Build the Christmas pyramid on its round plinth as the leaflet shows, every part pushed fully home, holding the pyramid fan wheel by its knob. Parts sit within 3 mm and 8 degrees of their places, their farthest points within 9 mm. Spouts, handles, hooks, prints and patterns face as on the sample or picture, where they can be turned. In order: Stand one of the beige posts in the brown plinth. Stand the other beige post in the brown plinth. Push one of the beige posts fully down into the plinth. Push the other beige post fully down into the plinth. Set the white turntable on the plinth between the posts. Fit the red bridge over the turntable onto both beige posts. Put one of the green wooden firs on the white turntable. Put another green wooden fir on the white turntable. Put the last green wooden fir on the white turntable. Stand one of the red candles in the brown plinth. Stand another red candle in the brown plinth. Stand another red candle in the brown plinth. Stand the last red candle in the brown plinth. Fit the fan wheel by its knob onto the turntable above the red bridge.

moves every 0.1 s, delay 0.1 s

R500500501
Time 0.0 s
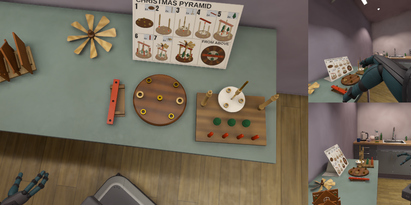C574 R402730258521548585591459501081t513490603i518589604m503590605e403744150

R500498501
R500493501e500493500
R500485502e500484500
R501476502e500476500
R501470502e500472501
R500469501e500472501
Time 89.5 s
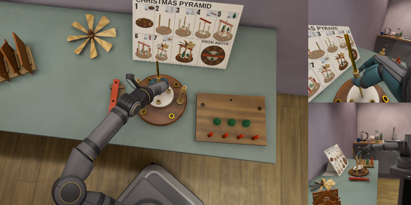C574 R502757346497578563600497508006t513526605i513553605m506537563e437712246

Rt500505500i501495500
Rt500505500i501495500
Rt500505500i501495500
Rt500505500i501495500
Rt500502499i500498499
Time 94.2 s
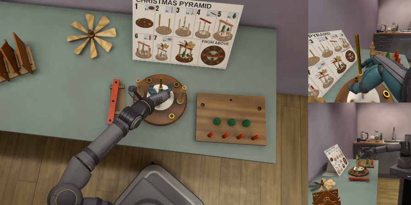C574 R504759341499566575600500501031t513510604i513570606m506537562e435712241

R501494487
R501488477
R498486472
R485491474498501500500
R469500482497502501500
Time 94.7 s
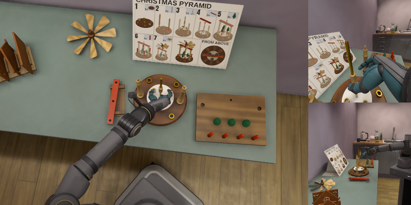C574 R503755332499566575600500501031t513510604i513570606m506537562e433709232

R454514492496503500500
R446525500495503500500
R442533502494504500500
R442535502493504501500
R441535500493505501500
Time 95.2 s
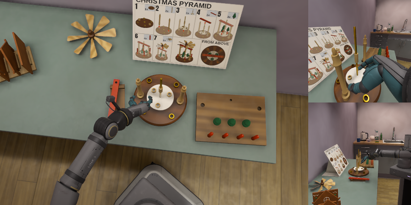C574 R481765330503571570600500496031t513510604i513570606m506537562e427730222

R443535498493505501500
R446532496494504501500
R451530495494503501500
R460528497495503501500
R470527501496502500500
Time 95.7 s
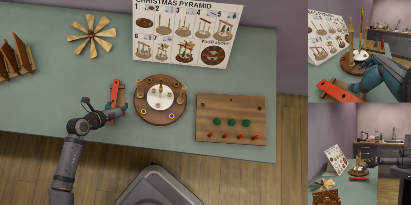C574 R457781328506577563599500489031t513510604i513570606m506537562e427740221

R482524506497502500500
R491520509e502512512
R497512507
R500506504
hold
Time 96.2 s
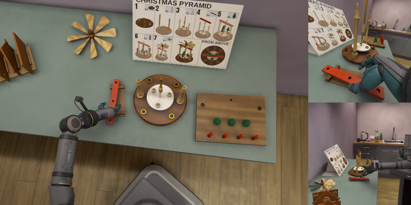C574 R453787330507579561599500488031t513510604i513570606m506537562e427744225

hold
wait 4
R502510508t500506500i500496500
R503520515
R503520516i500496500
R501513511t500504500i500495500
